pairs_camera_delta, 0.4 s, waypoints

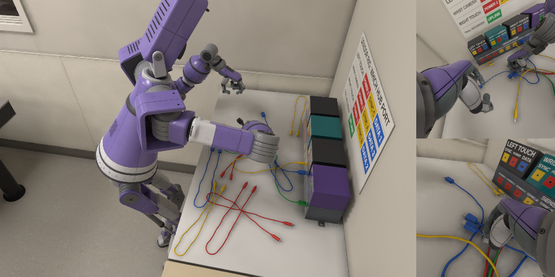R 243 33 1468, -7 54 84, 92 -28 26, 0, tips 18 40 106, 19 51 107, 6 43 69, -10 40 61. L 118 -207 1473, 7 83 56, -98 -4 18, 14, tips 17 -26 107, 17 -68 108, 6 -43 74, -10 -40 66. Base. Camera 1041, -3 -72 -69

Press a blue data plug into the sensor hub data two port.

R: position x=+0 y=-4 z=-2 thumb thumb_x=+3 thumb_y=+22 thumb_z=-16 index index_x=+5 index_y=-20 index_z=-17 middle middle_x=+0 middle_y=+0 middle_z=-5 ring ring_x=+0 ring_y=+1 ring_z=-5 | L: position x=+0 y=+0 z=+0 grip=-1 thumb thumb_x=+0 thumb_y=+0 thumb_z=-1 middle middle_x=+0 middle_y=+0 middle_z=-1 ring ring_x=-1 ring_y=+0 ring_z=+0 | base forward=+0 left=+0 turn_left=+0.0
